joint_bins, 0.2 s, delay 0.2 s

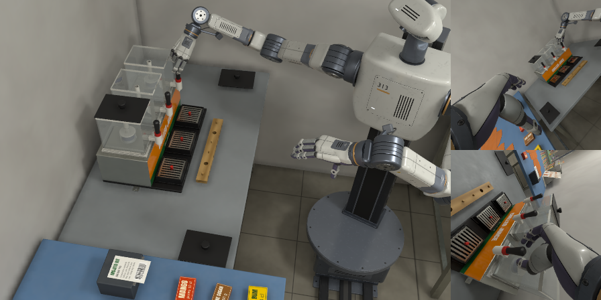R joints -42 57 89 65 83 -85 -90, 187 -835 293, 16 -42 -90, 94 35 1, 34, tips 15 22 125, 24 72 126, 7 71 125, -10 41 58, -22 40 53. L joints 84 7 -42 69 97 -82 -31, 573 -88 525, 0 -36 -93, 0 93 -36, 96, tips 15 12 123, 21 -106 124, 4 -106 125, -13 -107 122, -28 -104 102. Torso joints 687. Base. Camera 1471 165 1527, -59 -35 -73, -52 85 1

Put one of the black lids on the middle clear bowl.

126 113 135 159 127 122 144 110 128 128 128 128 128 128 128 128 128 128 127 129 129 128 129 128 128 128 128 128 128 128 255 128 128 128 128 128 128 128 128 128 128 128 128 128 128 128 128 128 128 128
